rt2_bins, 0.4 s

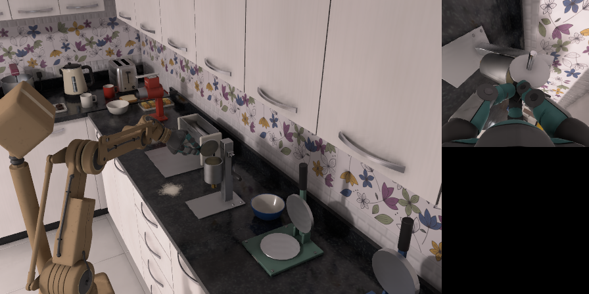R 626 376 269, 78 -35 -52, 25 -59 77, 8, tips 0 -12 115, 12 7 121, -15 9 123. Camera -10 -1034 1098, 42 78 -47, 88 -48 -1

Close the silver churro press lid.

0 128 118 127 184 129 128 255 128 128 128 128 128 128 128 128 128
